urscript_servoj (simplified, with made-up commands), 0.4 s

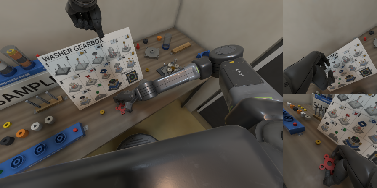R joints 76 31 -111 119 34 -39 77, 314 40 8, -23 25 -94, 74 67 0, 31, tips 16 15 108, 16 79 108, 6 44 74, -10 40 66, -22 39 60. L joints 123 21 -96 103 83 -98 103, 458 58 343, 0 -1 -100, -91 -42 0, 6, tips 17 -32 106, 18 -62 108, 6 -44 75, -10 -40 66, -22 -39 59. Torso joints 312. Base. Head -12 59. Camera 71 -14 566, 48 -11 -87, -21 -98 1
right: servoj([1.3245, 0.5404, -1.9313, 2.0754, 0.5887, -0.6756, 1.3361])
right: rq_move(172)
right: set_thumb([0.016, 0.015, 0.108])
right: set_index([0.016, 0.079, 0.108])
right: set_middle([0.006, 0.044, 0.074])
right: set_ring([-0.010, 0.040, 0.066])
right: set_little([-0.022, 0.039, 0.060])
left: servoj([2.1408, 0.3736, -1.6684, 1.8016, 1.4562, -1.7157, 1.7943])
left: rq_move(240)
left: set_thumb([0.017, -0.032, 0.106])
left: set_index([0.018, -0.062, 0.108])
left: set_middle([0.006, -0.044, 0.075])
left: set_ring([-0.010, -0.040, 0.066])
left: set_little([-0.022, -0.039, 0.059])
set_torso([0.312])
set_base([0.000, 0.000, 0.0000])
set_head([-0.2080, 1.0274])

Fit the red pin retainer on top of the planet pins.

right: servoj([1.2934, 0.5352, -1.9328, 2.0487, 0.5631, -0.6626, 1.3322])
right: rq_move(175)
right: set_thumb([0.016, 0.016, 0.107])
right: set_index([0.016, 0.077, 0.108])
right: set_ring([-0.010, 0.041, 0.066])
right: set_little([-0.021, 0.039, 0.059])
left: servoj([2.1403, 0.3736, -1.6688, 1.8004, 1.4558, -1.7152, 1.7931])
left: set_thumb([0.017, -0.032, 0.107])
left: set_middle([0.006, -0.043, 0.074])
left: set_little([-0.021, -0.039, 0.059])
set_base([0.000, 0.000, 0.0002])
